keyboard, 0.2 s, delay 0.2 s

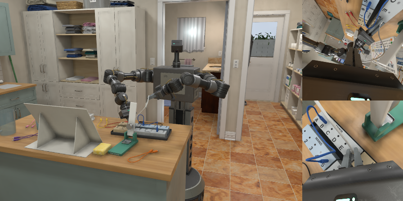R -120 567 1515, 42 79 -45, -74 0 -68, 10. L -10 381 1554, -78 47 40, -33 23 -91, 3. Base. Camera 631, 0 25 97, 100 0 0

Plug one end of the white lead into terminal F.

R> x10
